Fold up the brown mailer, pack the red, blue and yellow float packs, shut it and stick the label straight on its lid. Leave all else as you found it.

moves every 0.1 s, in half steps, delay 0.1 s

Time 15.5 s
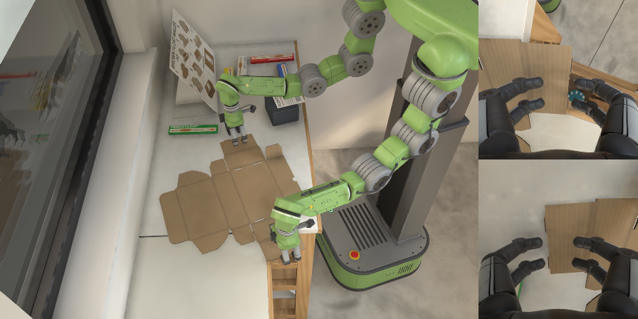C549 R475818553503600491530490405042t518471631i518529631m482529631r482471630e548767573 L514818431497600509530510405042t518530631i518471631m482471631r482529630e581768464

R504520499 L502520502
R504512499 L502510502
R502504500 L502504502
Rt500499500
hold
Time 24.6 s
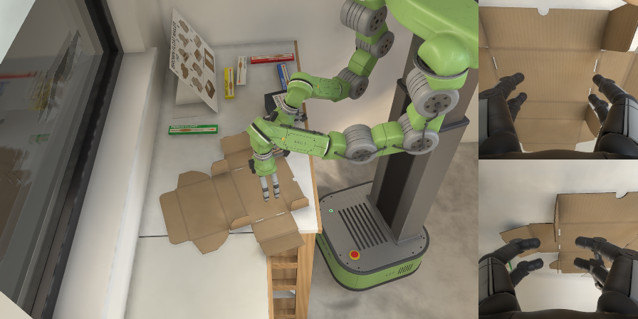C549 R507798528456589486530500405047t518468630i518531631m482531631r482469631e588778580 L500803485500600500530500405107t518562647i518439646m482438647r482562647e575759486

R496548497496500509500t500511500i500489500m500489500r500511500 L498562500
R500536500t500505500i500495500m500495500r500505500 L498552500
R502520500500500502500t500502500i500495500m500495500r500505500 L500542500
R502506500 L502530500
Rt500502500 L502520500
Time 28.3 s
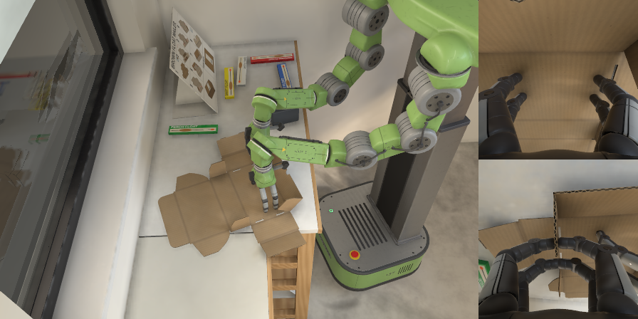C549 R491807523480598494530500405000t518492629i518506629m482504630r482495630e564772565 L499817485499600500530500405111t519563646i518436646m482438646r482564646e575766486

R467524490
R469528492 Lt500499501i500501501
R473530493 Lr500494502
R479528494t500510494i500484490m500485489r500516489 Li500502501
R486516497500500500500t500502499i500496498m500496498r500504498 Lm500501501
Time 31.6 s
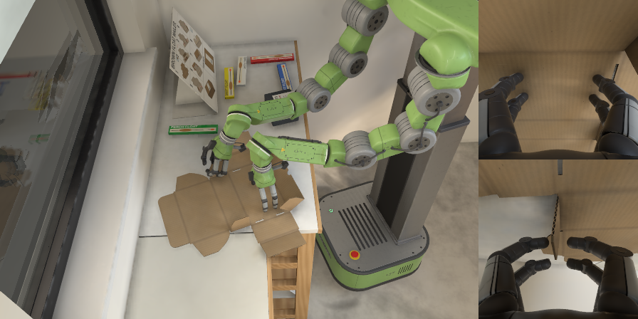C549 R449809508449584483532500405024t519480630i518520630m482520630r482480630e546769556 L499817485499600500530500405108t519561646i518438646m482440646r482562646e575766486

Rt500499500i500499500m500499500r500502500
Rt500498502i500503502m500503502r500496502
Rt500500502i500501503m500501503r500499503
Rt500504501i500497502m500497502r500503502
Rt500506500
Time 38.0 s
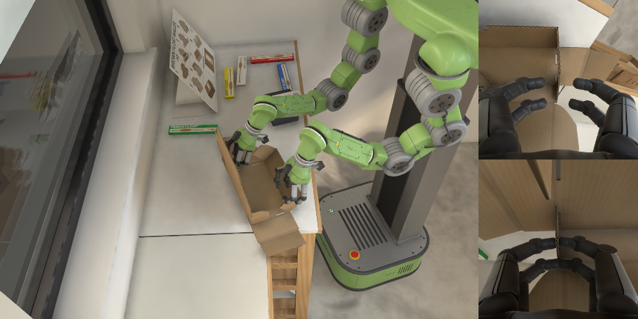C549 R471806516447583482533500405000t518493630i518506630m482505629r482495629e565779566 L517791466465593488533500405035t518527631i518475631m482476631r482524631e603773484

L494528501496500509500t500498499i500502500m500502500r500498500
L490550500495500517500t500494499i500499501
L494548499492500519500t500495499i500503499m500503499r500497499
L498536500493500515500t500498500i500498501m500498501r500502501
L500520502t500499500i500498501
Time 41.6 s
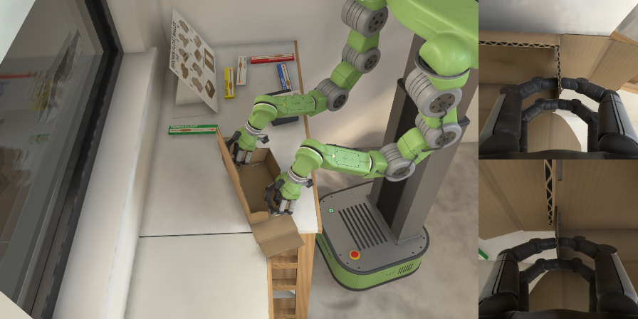C549 R471806516447583482533500405000t518493630i518506630m482505629r482495629e565779566 L506806461453587484533501406000t519509631i518494629m482495629r482505630e606780484

L483526493
L485524493
L491518496
hold
hold
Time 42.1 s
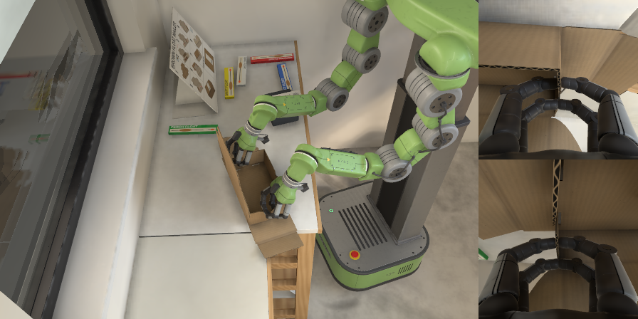C549 R471806516447583482533500405000t518493630i518506630m482505629r482495629e565779566 L502809460452586484533500406000t519509631i518495629m482495629r482505630e603781483

R500516500500500498500t500508495i500487492m500488493r500512493
R500512500t500500499i500499500m500499500r500501500 Lt499484487i500522484
R500506500t500499500i500501500m500501500r500499500
R500504500t500498500i500502500m500501500
R502502502503500496500t500498500i500502500m500501500r500498500
R509504504504500491500t500498500i500503500m500502500r500497500
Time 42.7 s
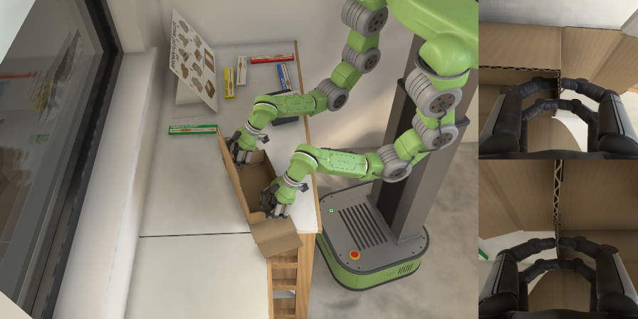C549 R471806516448583482533500405002t518490630i518508631m482507629r482494629e565779566 L502809460452586484533501406000t518509631i518495629m482495629r482505630e603781483

R521508506506500481500t500492500i500509500m500508501r500490501
R530514512509500471500t500494500m500509501r500489502
R534518512512500466500m500507501r500488503
R532516512512500466500t501499500r500494502 Li500522485
R525516509513500462500r500499501
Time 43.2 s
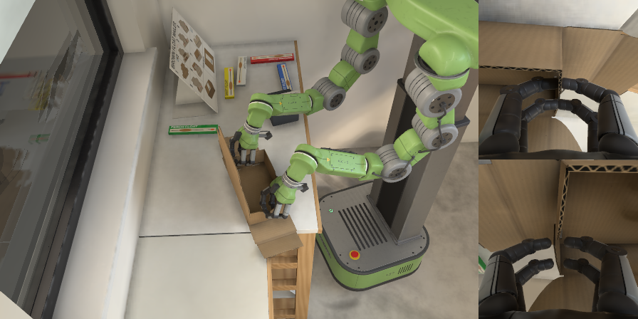C549 R479809519468594489533500405017t518483630i518517631m482516630r482482630e561774563 L502809460452586484533500406000t518509631i518495629m482495629r482505629e603781483

R515514505516500458500r500501500
R508512499513500462500
R502508498510500469500t500504500i500497500m500498500r500503500
R500504500507500483500t500505500i500495500m500495500r500505500
Ri500495500r500505500
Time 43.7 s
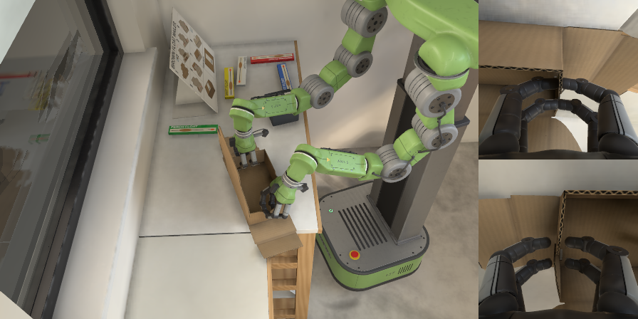C549 R483813520498600499533500405017t519484630i518517631m482516630r482483631e549766558 L502809460452586484533500406000t518509631i518495629m482495629r482505629e603781483

Rt500503500i500495500m500495500r500505500
Rt500503500i500495500m500495500r500505500
Rt500503500i500495500m500495500r500505500
Rt500503500i500495500m500495500r500505500 Lt500483486i500522486
Rt500504500i500495500m500495500r500505500
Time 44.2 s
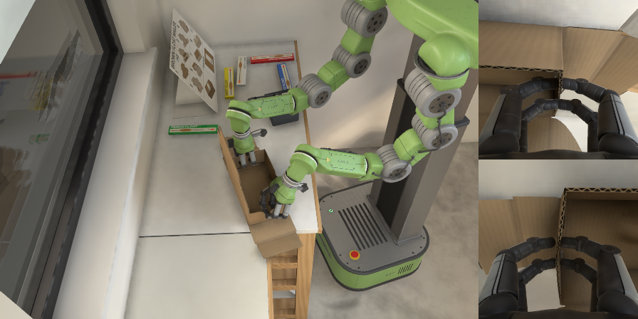C549 R483813520500600500533500405002t519490631i518508631m482508630r482491631e548765557 L502809460452586484533500406000t518509631i518495629m482495629r482505629e603781483

Rt500502498i500496497m500496498r500504497
Rt500507494i500487490m500488491r500513490
Rt500513490i500479483m500480484r500521483
Rt500514489i500478482m500478482r500523482
hold
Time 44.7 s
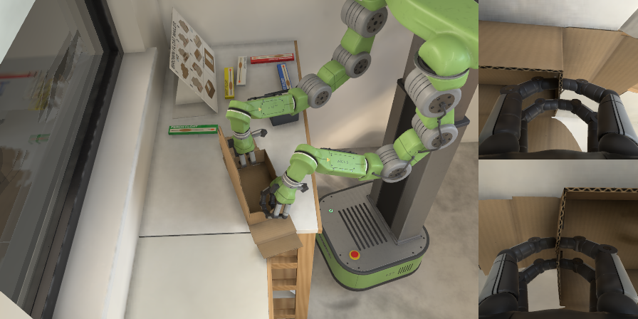C549 R483813520500600500533500405000t519492630i518506630m482507630r482493630e548765557 L502809460452586484533501406000t518509630i518494629m482495629r482505629e603781483

Rt499514490
R500500502r500522483
hold
hold
R500504502 L502510500t501487490i500517491m500518488r500482488
R500510502 L500506500t500495497i500506498m500507497r500493497
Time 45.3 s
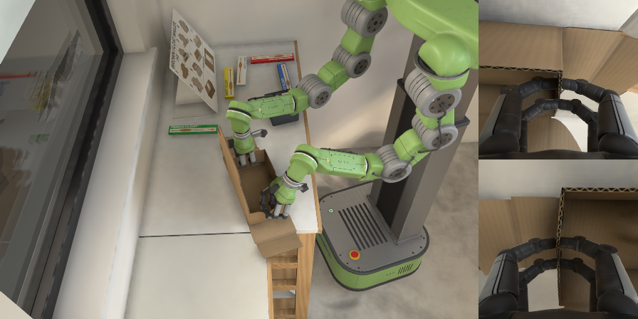C549 R483813520500600500532500405000t518492630i518507630m482507630r482493630e548765557 L502809460452586484533501406000t518509631i518495630m482495629r482505630e603781483

R499514504 L500502500t500501500i500501500m500501500r500499500
R499518504 L500500500500500500500i500499500m500499500r500501500
R499520504 L500496502t500502499i500498499m500498499r500501499
R499518504500498498500 L500488502t500502499i500498499m500498499r500502499
R501518506 L504468503t500506500i500493500m500494500r500506500
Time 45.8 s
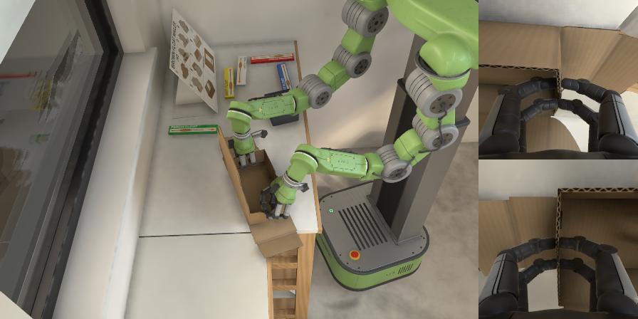C549 R483813520499600500532500405000t518492629i518506630m482507629r482492630e548766557 L502807460452586484533501406003t518511630i518493630m482492629r482507630e603780483

L508452499503500496500t500503500i500496500m500496500r500504500
L515454486511500484500t500506500i500492501m500492501r500508501
R501518504 L518466469518502469500t501510500i500488501m500488501r500512501
L518476459523504462500t501512502i500486501m500486501r500514501
L517486450526504458500t500507501i500490500r500510500
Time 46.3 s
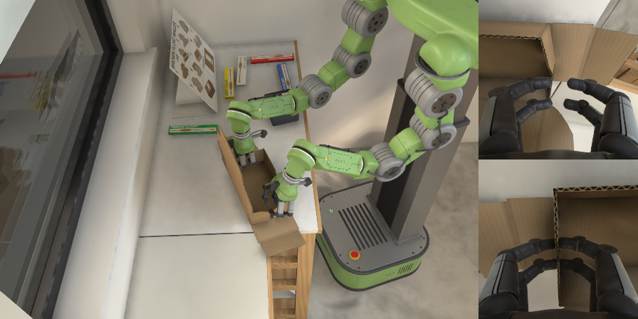C549 R483813520499600500532500405000t518492629i518506629m482507629r482492629e548766557 L507798455469595495532506406030t518524631i518479631m482479631r482521631e592772478

L519500438524504458500
L521514429521504463500
L520532424515502476500t500500499
L518544426506500489500
L514544437501500496500
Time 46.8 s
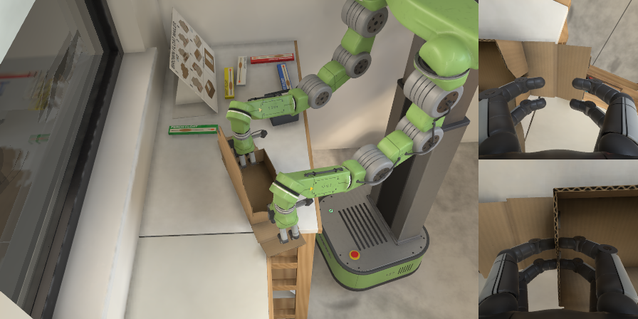C549 R483813520499600500532500405000t518492629i518506629m482507629r482492629e548766557 L513804436496599512533513406037t518527631i518474631m482474631r482526631e580761465

L508534455
L504520476
hold
hold
hold
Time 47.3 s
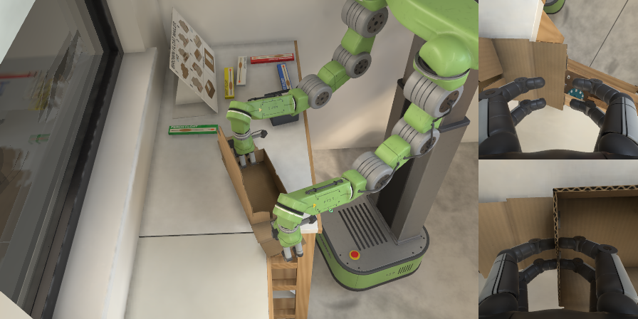C549 R483813520499600500532500405000t518492629i518506629m482507629r482492629e548766557 L514808429496599512532513406037t518527631i518474631m482474631r482526631e580763462

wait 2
L497498504
hold
L498500502
L498500502
hold
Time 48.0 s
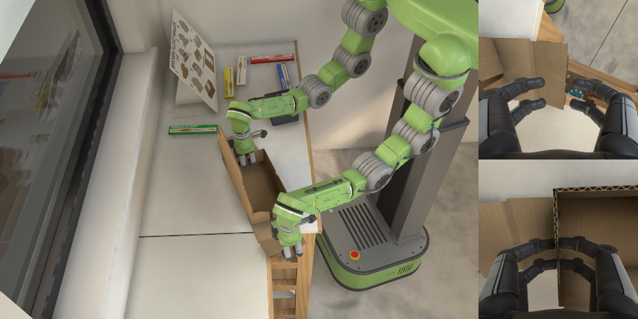C549 R483813520499600500532500405000t518492629i518506629m482507629r482492629e548766557 L514808430496599512532512406037t518527631i518474631m482474631r482526631e580763462

L500504502
L499528504504500501500
L498550510508500503500
L494548521513500504500
L490532533517500507500
L484514542517500507500
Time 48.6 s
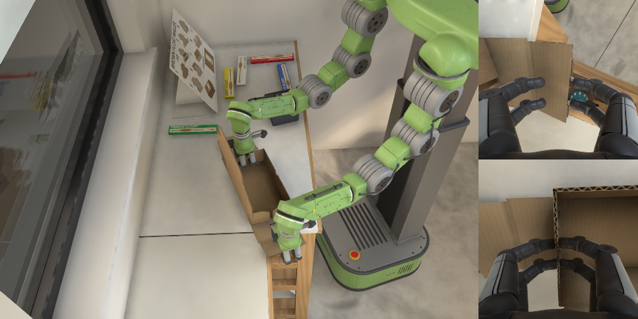C549 R483813520499600500532500405000t518492629i518506629m482507629r482492629e548766557 L513817433494598519532520407037t518527631i518474631m482474631r482526631e581767463

L483500548515500505500t500501500i500499500m500499500r500501500
L485488546509500504500
L487480540t500502500i500498500m500498500r500502500
L488468534500500500500i500498500m500498500r500502500
L488458532498500498500t500502500i500498500m500498500r500502500
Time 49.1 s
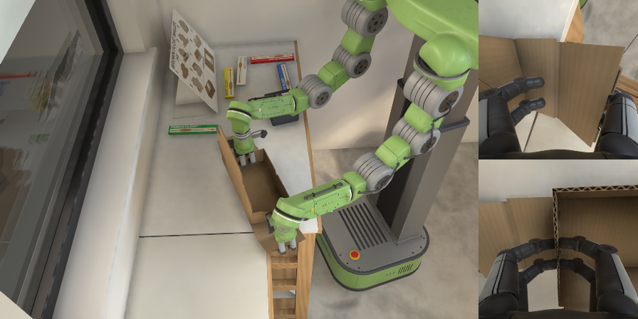C549 R483813520499600500532500405000t518492629i518506629m482507629r482492629e548766557 L509815444490596528531529410041t518529631i518472631m482472631r482529631e581766465

L485450538496500499500t500504501i500495501m500495501r500505501
L483446546t500502500i500498500m500498500r500502500
L482452554t501504503i500496503m500495503r500504503
L479458559
L476468565r500502503
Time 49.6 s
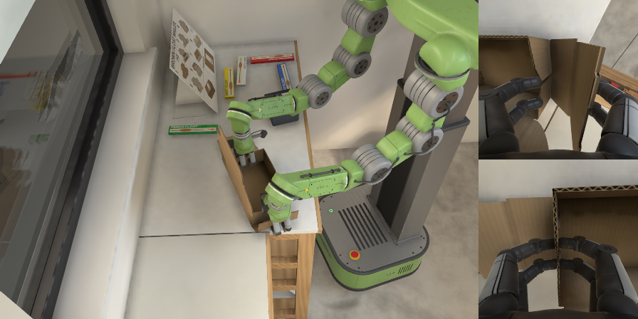C549 R483813520499600500532500405000t518492629i518506629m482507629r482492629e548766557 L506802456490596526531527409052t519535633i518467633m482467633r482536633e579760470

L476476567
L479486561t500499500r500499501
L483488548t500500501i500498502m500498502r500500503
L495466517498500498500t499500501i500498503
L505442483t499497500r500499502
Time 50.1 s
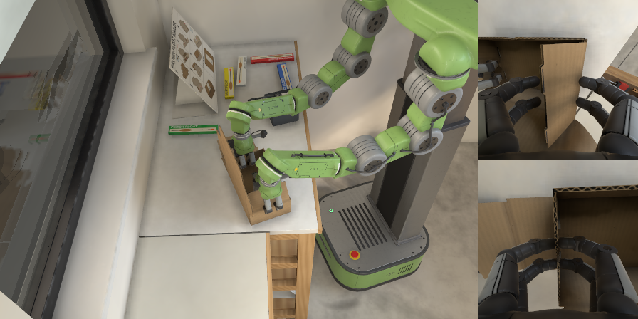C549 R482813520499600500532500405000t518492629i518506629m482507629r482492629e548766557 L501797470491596525531527409057t519538635i518465634m482465635r482538636e577758474

Re500506500 L516446448498500500500t500498501m500500501e504452480
Re500508500 L526466425500500500500r500498500e511456474
L530486412504500501500t500500501r500499499
L533502408506500501500
L531510406504500501500
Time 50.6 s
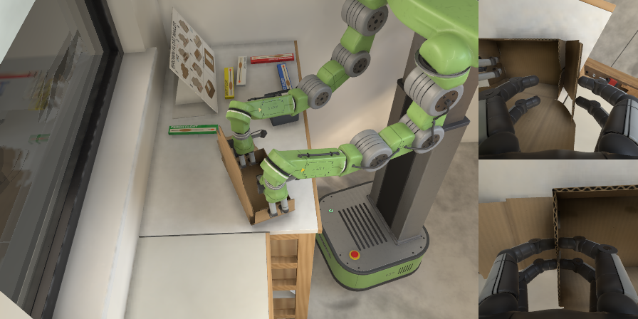C549 R482813520499600500532500405000t518492629i518506629m482507629r482492629e548766557 L505786455491596526531527409056t519536636i518464637m482464636r482537637e579748469

L531510406504500501500
L533514408508500503500
L530522412509500504500
Re500506500 L525542429509500504500e504500458
L518560448509500504500
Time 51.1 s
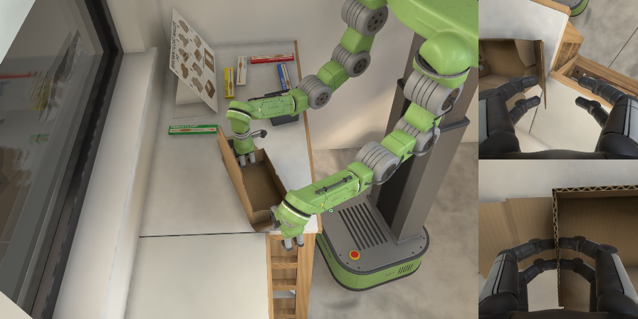C549 R482813520499600500532500405000t518492629i518506629m482507629r482492629e548766557 L515791428488593534530536412056t518536637i518464637m482464637r482537637e580746454

L509564475506500503500
L500554498502500502500
L499530506
hold
L500500502
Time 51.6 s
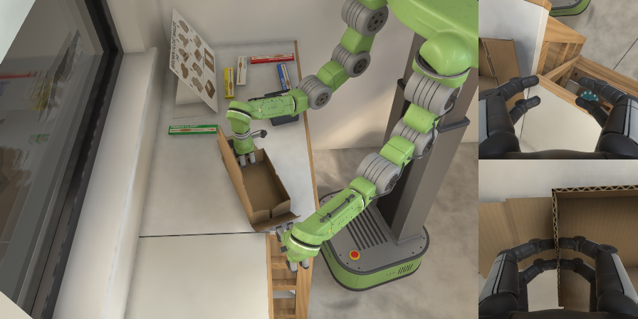C549 R482813520499600500532500405000t518492629i518506629m482507629r482492629e548766557 L517804423487591539529541414056t518536637i518464637m482464637r482537637e581751451

hold
L497500508t500498497i500502496m500503496r500497496
L488502530t500496497i500503499m500503499r500497499
L481502558496498497500t500491497i500512497m500512497r500487497
L477498571t500499498i500501498m500501498r500499498
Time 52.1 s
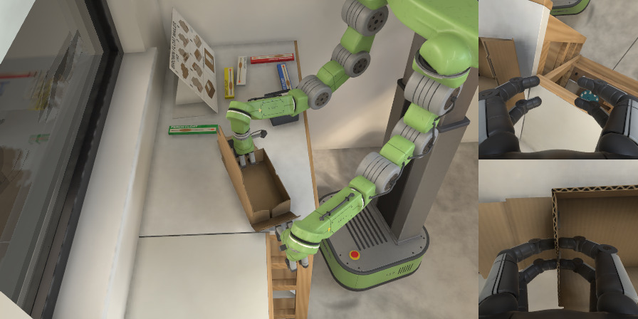C549 R482813520499600500532500405000t518492629i518506629m482507629r482492629e548766557 L516804425487591538529540413052t518534634i518466634m482466634r482534635e581752453

L477490571500500500500t500498501i500507498m500507498r500493498
L478480567506500503500t500493498i500512494m500512494r500488494
L478474565511500504500t500489496i500516492m500516492r500484492
L476476565513500504500t500505499i500491501m500491501r500509501
L475486569514500503500i500485504m500485504r500515504
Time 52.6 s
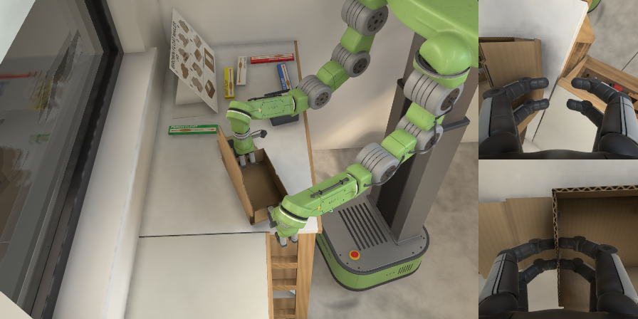C549 R482813520499600500532500405000t518492629i518506629m482507629r482492629e548766557 L509800445485590541530544415024t518523630i518483627m482483627r482517627e582752463

L475498569512502502500i500483504
L476506565509502504500i500490501
L481514560i500493501
L485520550500498502500t500498498i500501499m500502499r500498498
L487522536493496503500t500498499i500504499r500498499
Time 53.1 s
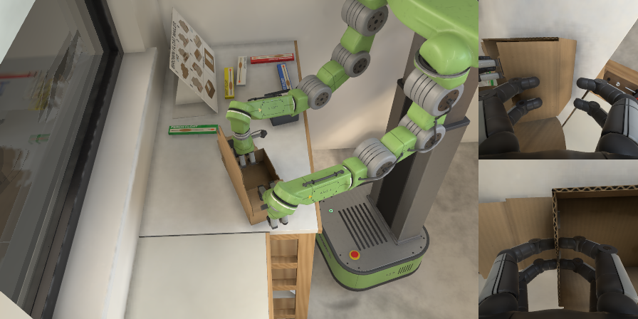C549 R482813520499600500532500405000t518492629i518506629m482507629r482492629e548766557 L503801463483586548528551418052t518533632i518465632m482468632r482533632e582754468

L491522525487494506500t500493498i500513497m500511497r500489497
L496518513482492511500t500487495i500521492m500519492r500480492
L499514504477492512500t500486494i500522491m500520490r500479490
L500510502475490516500t500489496i500514495m500511495r500484493e542538528
L497506504474490522500t500493500i500503502m500501502r500491498
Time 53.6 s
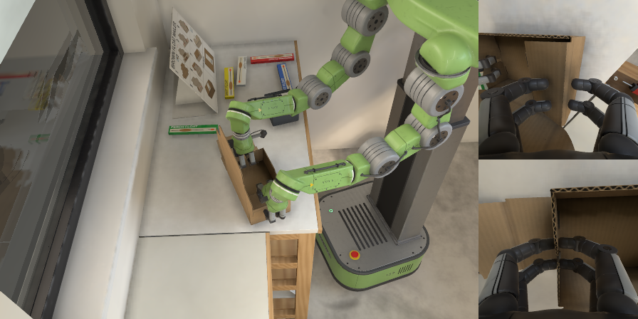C549 R482813520499600500532500405000t518492629i518506629m482507629r482492629e548767557 L502805465474591532530540413023t518522627i518484624m482488623r482520627e589762475

L499504504473488528500t500498502i500497505m500494506r500497501
Re508486503 L499504504472488531500t500499502i500497504m500495504r500499501
Re506486503 L502506502472488533500t500498500i500499502
L504504501469488535500t500491499i500508499m500506499r500493499
L506500499469490535500t500491498i500510498m500507498r500491497
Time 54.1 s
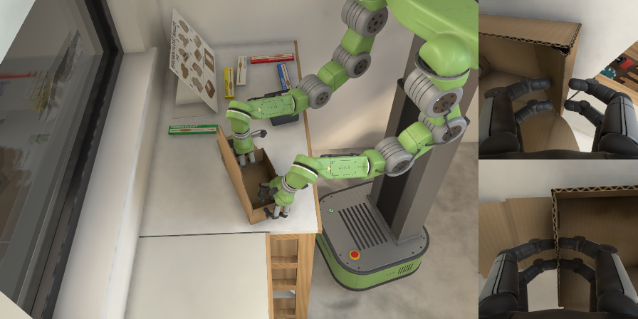C549 R482813520499600500532500405000t518492629i518506629m482507629r482492629e548765558 L501805464448585505531525408023t518521629i518482628m482485627r482517628e608771483

L506498499470492533500t500491498i500511497m500508498r500491497
L502496500474494530500t500491497i500511496m500506498r500492497
L502496500480496523500t500492497i500510496m500506498r500492497
L500496500487496514500t500492497
L498498500493498507500t500489495i500513494m500506498r500492497
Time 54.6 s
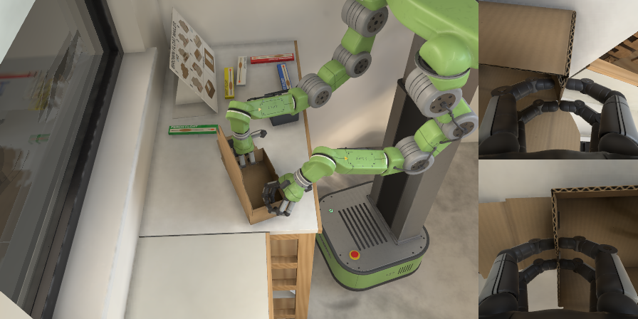C549 R482813520499600500532500405000t518492629i518506629m482507629r482492629e548765558 L502804463429568484532511406011t518515630i518487629m482494625r482507626e621776487

L498500498t500488495i500515494m500507498r500492497
L498500498498500500500t500487493i500516492m500509497r500491496
Li500517491m500509496r500490495
L498502498496498499500t500487492i500518490m500510495r500489494
Li500519489m500510494r500489493
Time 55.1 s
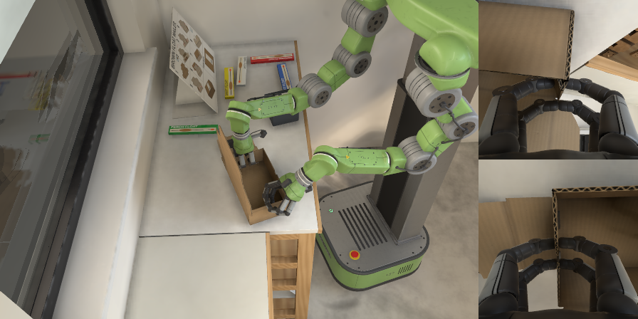C549 R482813520499600500532500405000t518492629i518506629m482507629r482492629e548765558 L502804463428567482532509406010t518513631i518487630m482495627r482506627e622776487

L498504498498500498500t500486491i500520488m500511493r500488492
L497510495502502490500m500512492
L497516495503500484500i500521487r500487491
L496520497500500480500t501486490i500522486m500513491r500486490
L496524497496500475500
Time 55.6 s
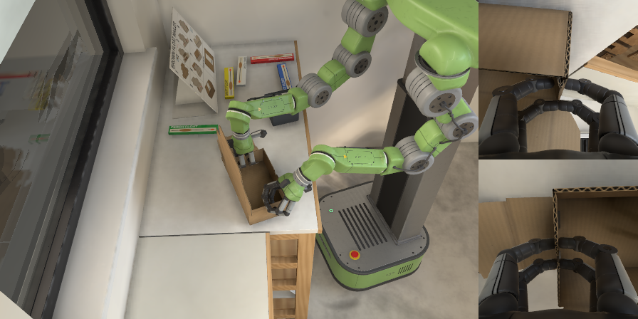C549 R482813520499600500532500405000t518492629i518506629m482507629r482492629e548765557 L502804463433572482533507406009t518512630i518487630m482495627r482506627e617775486

L498528498491498470500t500485490i500523485m500514490r500485490
L498532500490498468500
L498534500488498467500i500524484
L498538500488500465500
L498540500490500466500m500515495
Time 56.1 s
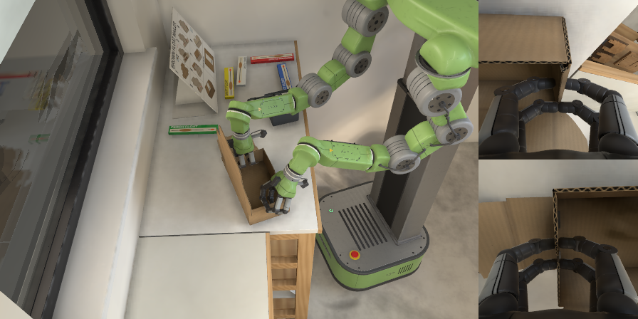C549 R482813520499600500532500405000t518492629i518506629m482507629r482492629e548765557 L502806462452584474534491407005t518511630i518490630m482494622r482507622e604772485

L498542500490498466500t500485490r500485496
L498542498489498470500
L498542498488498475500
L498542498493498482500
Lt501485489i500522482m500513498
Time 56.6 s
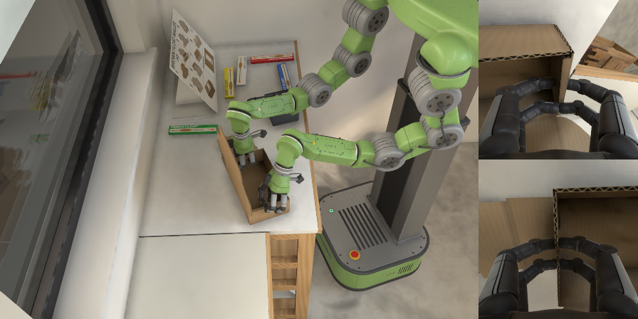C549 R482813520499600500532500405000t518492629i518506629m482507629r482492629e548765557 L502807462469588464533474409006t518512631i518490631m482495621r482508621e596769486

hold
L501542496500500490500
hold
hold
R504512501t501510493i500482488m500483488r500518488 L500540498505500493500
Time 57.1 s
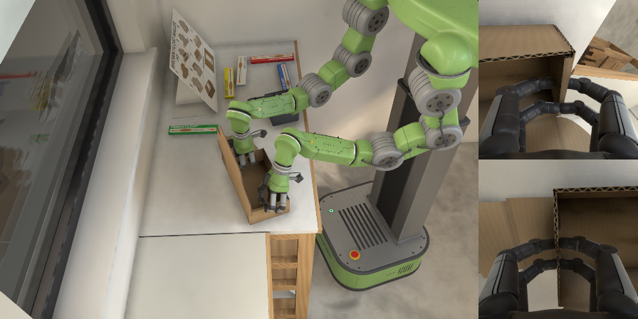C549 R482813520499600500532500405000t518492629i518506629m482507629r482492629e548765557 L502807462469588463533473409007t519512631i518490631m482495621r482509621e595769486

R502508500t500504498i500493497m500493497r500507497 L501538496507502495500
R500506500500500500500t500499500i500500501m500500501r500500501 L501536496509502498500
R500500500i500501500m500501500r500499500 L501536496509500498500
R500494498t500498500i500502500m500502500r500498500
R498484498t500498499i500502499m500502499r500498499
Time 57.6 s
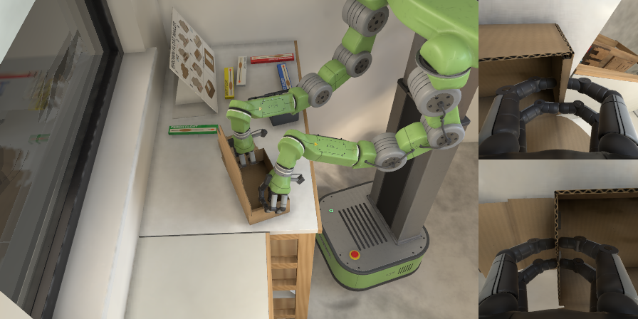C549 R483812520499600500532500405002t518490630i518508630m482508630r482491630e548765558 L502807463465588468532479408006t519512630i518490631m482495621r482508622e598769485

R500460500t500494500i500508500m500506500r500494500
R503442505t500498500i500504500m500503500r500497500
R497440526494498497500t500493501i500508501m500508501r500493501
R488450553491498494500t500489501i500511500m500512500r500489500
R475474579487500492500t500488501i500513500m500513501r500488500 L500536498
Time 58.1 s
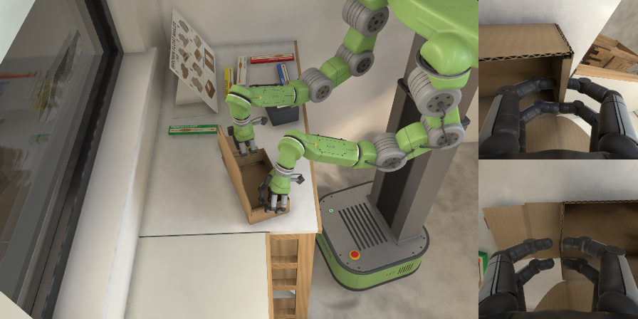C549 R483798526500600496533496406021t518481630i518517630m482517630r482482631e548759561 L502807463465588468532479408006t519512630i518490631m482495621r482508622e598769485

R464502595487500492500i500509500
R461532592491498494500
R459550582m500502500
R464550563
R471540546
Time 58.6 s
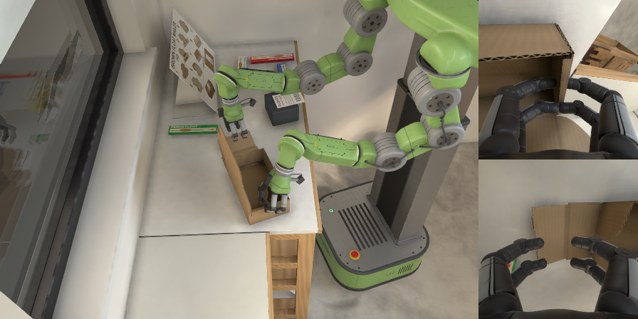C549 R475804548504599488533488406037t518473631i518526630m482526631r482474630e545761570 L502807463465588468532479408006t519512631i518490631m482495621r482508622e598769485

R484524523
hold
hold
hold
hold
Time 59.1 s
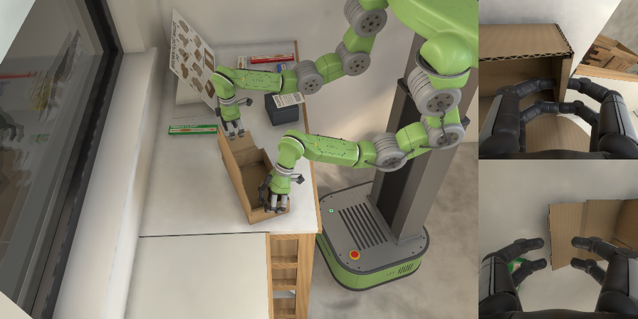C549 R472808552504599489533488406037t518473631i518526630m482527631r482474630e543762572 L502807463465588468532479408006t519512631i518490631m482495621r482508622e598769485

hold
R494504497
hold
R496502497
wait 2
R498530498496502499500
R501556496491502496500
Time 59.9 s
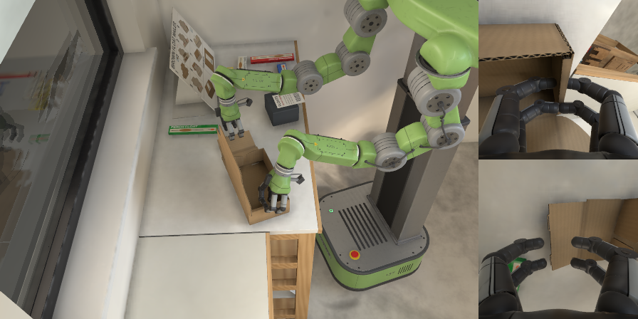C549 R472809552503599488533488406037t518473631i518526630m482527631r482474630e544764573 L502807463465588468532479408006t519512631i518490631m482495622r482508622e598769485

R505552483487502494500
R508534467483502495500
R512518457483502495500
R513502454483500495500t501499500i500502500m500501500r500498500
R513490454
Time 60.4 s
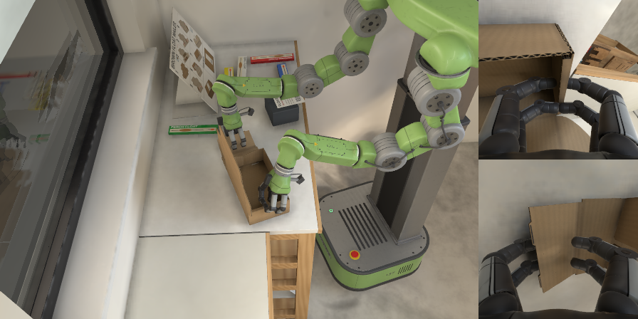C549 R475818546508597476530475408037t518473631i518526630m482527631r482474630e544768573 L502807463465588468532479408006t519512631i518490631m482495622r482508622e598769485

R512484459496500497500t500498500i500502500m500502500r500498500
R508472465500500500500m500502500r500498500
R506460467504500501500t500498500i500502500m500502500r500498500
R509452463504500501500t500496501i500505501m500505501r500495501
R510450455t500498500i500502500m500502500r500498500
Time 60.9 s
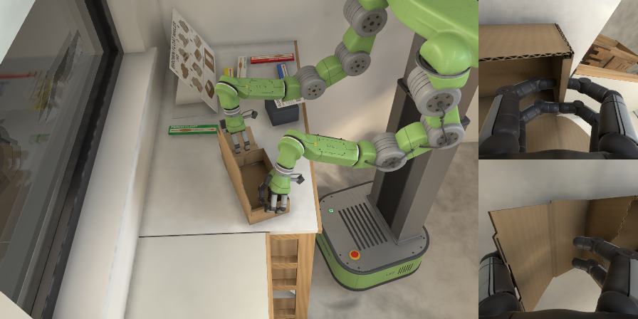C549 R478812536508596473530472409043t518470631i518529631m482529631r482469631e546767570 L502807463465588468532479408006t519512631i518490631m482495622r482508622e598769485

R514454446t500497502i500504503m500504503r500496503
R517462440r500497504
R518472434
R519480432r500500502
R515488438
